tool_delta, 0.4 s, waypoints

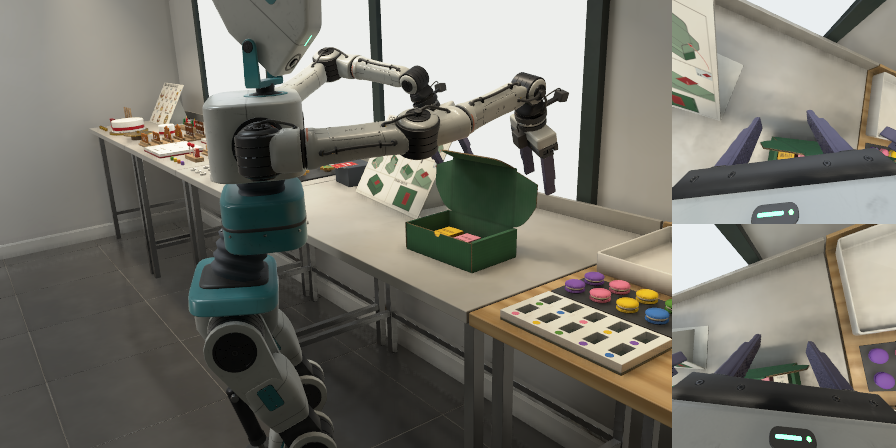R 469 385 1486, 25 88 40, 26 34 -91, 84. L 312 385 1721, 43 90 4, 75 -33 -58, 84. Base. Camera 582, -2 30 95, 100 6 0

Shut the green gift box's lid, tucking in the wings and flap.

R476508516499495504500 L475493517500501496500 B500500500
